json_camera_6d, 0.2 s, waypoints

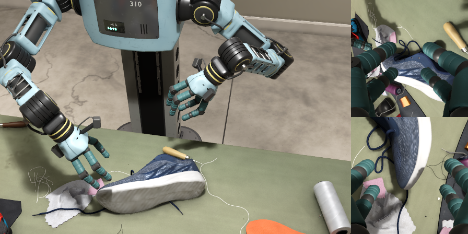R -193 132 1040, 54 68 50, 19 47 -86, 81, tips 19 -48 131, 19 49 131, -19 49 131, -19 -49 131. L 7 -21 1115, -64 61 47, 72 29 63, 30, tips 19 23 131, 19 -23 131, -19 -23 131, -19 23 131. Camera 967, -2 -71 -70
{"right": {"position": [-0.193, 0.132, 1.040], "rotation": [0.820, -0.558, -0.126, 0.191, 0.475, -0.859], "gripper": 0.081, "thumb": [0.019, -0.048, 0.131], "index": [0.019, 0.049, 0.131], "middle": [-0.019, 0.049, 0.131], "ring": [-0.019, -0.049, 0.131]}, "left": {"position": [0.007, -0.021, 1.115], "rotation": [-0.244, -0.742, 0.624, 0.725, 0.288, 0.626], "gripper": 0.030, "thumb": [0.019, 0.023, 0.131], "index": [0.019, -0.023, 0.131], "middle": [-0.019, -0.023, 0.131], "ring": [-0.019, 0.023, 0.131]}}

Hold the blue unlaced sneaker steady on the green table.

{"right": {"position": [-0.190, 0.140, 1.044], "rotation": [0.835, -0.544, -0.085, 0.219, 0.469, -0.856], "gripper": 0.081, "thumb": [0.019, -0.049, 0.131], "index": [0.019, 0.049, 0.131], "middle": [-0.019, 0.049, 0.131], "ring": [-0.019, -0.049, 0.131]}, "left": {"position": [0.005, -0.016, 1.123], "rotation": [-0.201, -0.731, 0.653, 0.765, 0.299, 0.570], "gripper": 0.030, "thumb": [0.019, 0.023, 0.131], "index": [0.019, -0.023, 0.132], "middle": [-0.019, -0.023, 0.132], "ring": [-0.019, 0.023, 0.132]}}
